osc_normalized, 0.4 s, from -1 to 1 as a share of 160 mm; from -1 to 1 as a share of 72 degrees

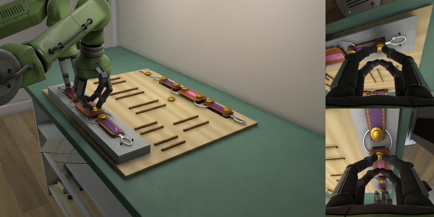R 314 -27 75, 2 20 -98, -100 7 0, 9, tips 18 -11 147, 18 13 148, -18 5 146, -18 -5 146. L 329 154 72, 11 -4 -99, 28 96 0, 8, tips 18 11 147, 18 -13 147, -18 -6 146, -18 6 146. Base. Camera -7 -791 442, 54 72 -43, 81 -59 2

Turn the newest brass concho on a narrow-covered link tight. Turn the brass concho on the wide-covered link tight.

[0.064, -0.046, 0.003, -0.001, 0.001, -0.700, 1.00, 0.000, 0.000, 0.000, 0.000, 0.000, 0.000, 0.000, 0.000, 0.000, 0.000, 0.000, 0.000, -0.062, -0.056, 0.000, -0.001, -0.005, -0.701, 1.00, 0.000, 0.000, 0.000, 0.000, 0.000, 0.000, 0.000, 0.000, 0.000, 0.000, 0.000, 0.000, 0.000, 0.000, 0.000]
